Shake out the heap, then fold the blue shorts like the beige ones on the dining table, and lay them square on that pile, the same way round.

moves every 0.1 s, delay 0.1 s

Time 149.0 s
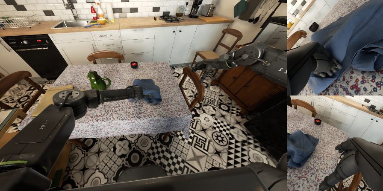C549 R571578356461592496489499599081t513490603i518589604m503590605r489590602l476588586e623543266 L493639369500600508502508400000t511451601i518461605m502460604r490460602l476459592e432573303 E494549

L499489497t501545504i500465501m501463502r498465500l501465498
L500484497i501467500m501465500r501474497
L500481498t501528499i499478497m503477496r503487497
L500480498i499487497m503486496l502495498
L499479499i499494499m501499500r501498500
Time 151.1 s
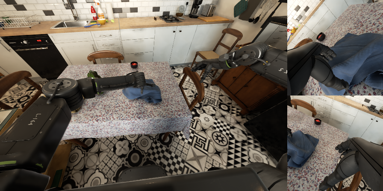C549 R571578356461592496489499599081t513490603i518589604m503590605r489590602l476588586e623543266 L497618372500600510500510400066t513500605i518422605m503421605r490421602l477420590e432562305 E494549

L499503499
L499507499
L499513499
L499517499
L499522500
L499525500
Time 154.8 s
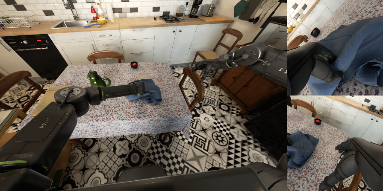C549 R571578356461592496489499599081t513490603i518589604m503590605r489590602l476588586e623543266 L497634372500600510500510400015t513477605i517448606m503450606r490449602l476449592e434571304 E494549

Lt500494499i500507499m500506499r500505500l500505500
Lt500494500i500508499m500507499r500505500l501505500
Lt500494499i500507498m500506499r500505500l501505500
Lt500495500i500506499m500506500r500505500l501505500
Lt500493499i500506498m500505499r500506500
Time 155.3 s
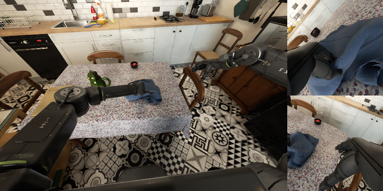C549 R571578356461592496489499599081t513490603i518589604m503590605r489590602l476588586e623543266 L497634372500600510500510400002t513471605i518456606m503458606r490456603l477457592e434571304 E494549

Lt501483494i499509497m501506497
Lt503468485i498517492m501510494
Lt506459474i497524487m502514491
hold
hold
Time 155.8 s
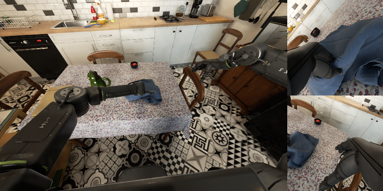C549 R571578356461592496489499599081t513490603i518589604m503590605r489590602l476588586e623543266 L497634372500600510500510400000t514469605i518458606m506458607r490462603l477460592e434571304 E494549

hold
hold
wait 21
L499493499501500500500
L499485499
L499474498
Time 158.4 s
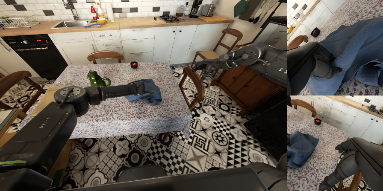C549 R571578356461592496489499599081t513490603i518589604m503590605r489590602l476588586e623543266 L497633372500599510500510401000t513467604i518457606m503460606r490462603l477460592e434571304 E494549

L499464498501500500500
L499455497502500500500e492477503
L498449498e492473503
L497446497502500500500e491472502
L497444497502500500500e491470501
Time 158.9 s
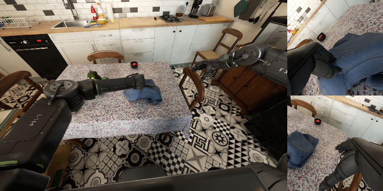C549 R571578356461592496489499599081t513490603i518589604m503590605r489590602l476588586e623543266 L496618372500599512500512401000t513467604i518457606m503460606r490462603l477460592e431564305 E494549

L497444496502500500500e491470500
L497444496503500500500
L497443496504500500500e494470499
L496443496506501499500e492463497
L496444495508501499500e490463495
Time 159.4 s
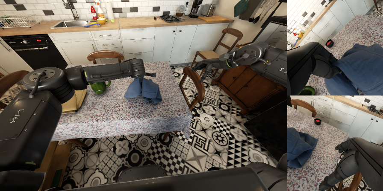C549 R571578356461592496489499599081t513490603i518589604m503590605r489590602l476588586e623543266 L496596371500599516500516401000t513467604i518457606m503460606r490462603l477460592e428552305 E494549

L496444494509502499500e491464494
L495444494510502500500e492461492
L495444494510502500500e492460490
L495444494510502500500
L494444494510501499500
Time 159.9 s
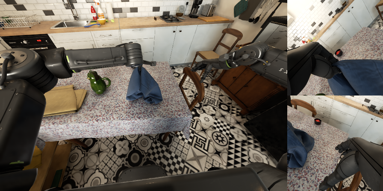C549 R571578356461592496489499599081t513490603i518589604m503590605r489590602l476588586e623543266 L494575370501596528497528404000t513467604i518457606m503460606r490462603l477460592e424537303 E494549

L493444494510501499500
L493444493510502499500e491477489
L493444493510502499500e491476488
L492444493510502500500
L492444493510502500500
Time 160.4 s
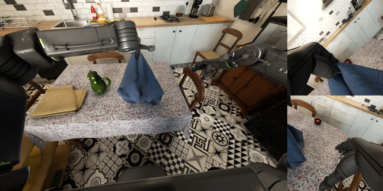C549 R571578356461592496489499599081t513490603i518589604m503590605r489590602l476588586e623543266 L492554368503591541496541409000t513467604i518457606m503460606r490462603l477460592e420527298 E494549

L491444493510502499500
L491445492511502499500
L491445492511502499500e493482488
L491444492511501499500e494482487
L491445492510501499500e495482487
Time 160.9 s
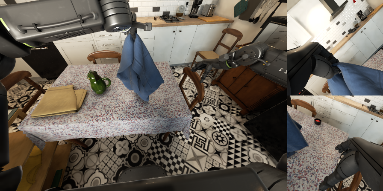C549 R571579356461592496489499599081t513490603i518589604m503590605r489590602l476588586e623543266 L489533367505585553494553416000t513467604i518457606m503460606r490462603l477460592e416520294 E494549

L491448492510501499500e495485488
L491452493509502500500e495487489
L492460494508502500500e496489491
L494469495506501500500
L496480496
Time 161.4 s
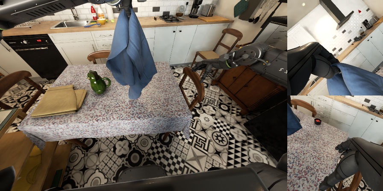C549 R571578356461592496489499599081t513490603i518589604m503590605r489590602l476588586e623543266 L486514365506578562492563423000t513467604i518457606m503460606r490462603l477460592e414514289 E494549

hold
hold
hold
L498498498
hold
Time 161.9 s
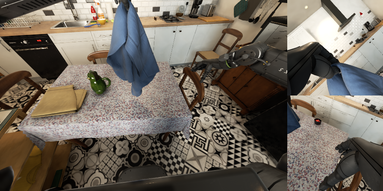C549 R571578356461592496489499599081t513490603i518589604m503590605r489590602l476588586e623543266 L486511365506576564492565424000t513467604i518457606m503460606r490462603l477460592e414512288 E494549

hold
hold
hold
L499498497
hold
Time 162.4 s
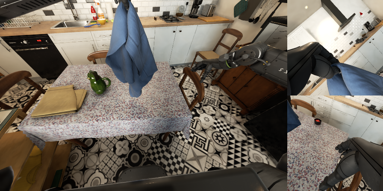C549 R571578356461592496489499599081t513490603i518589604m503590605r489590602l476588586e623543266 L486511364506576564492565424000t513467604i518457606m503460606r490462603l477460592e414512288 E494549

hold
hold
hold
E501491
E504468
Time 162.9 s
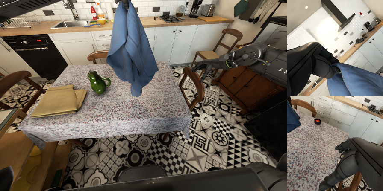C549 R571578356461592496489499599081t513490603i518589604m503590605r489590602l476588586e623543266 L486510364506576564492565424000t513467604i518457606m503460606r490462603l477460592e414512288 E494549

E508441
E511424
E510429
E507453
hold
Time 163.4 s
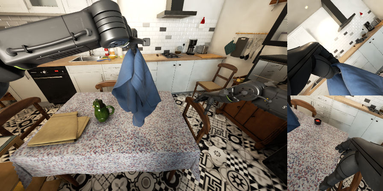C532 R576584350460592498493499600081t513490603i518589604m503590605r489590602l476588586e625549258 L491516362509576564489565424000t513467604i518457606m503460606r490462603l477460592e416518288 E497532

hold
hold
hold
hold
hold
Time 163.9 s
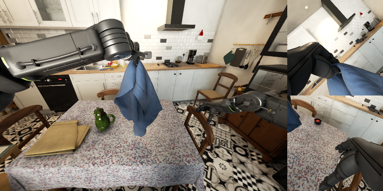C529 R577585349460592498494499600081t513490603i518589604m503590605r489590602l476588586e625550257 L492517361509576564489565424000t513467604i518457606m503460606r490462603l477460592e416519288 E497529

hold
hold
hold
hold
hold
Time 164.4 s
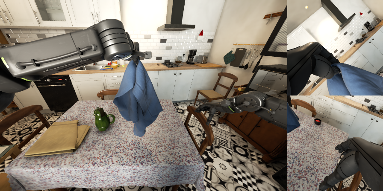C529 R577585349460592498494499600081t513490603i518589604m503590605r489590602l476588586e625550257 L492517361509576564489565424000t513467604i518457606m503460606r490462603l477460592e416519288 E497529

hold
hold
hold
hold
hold
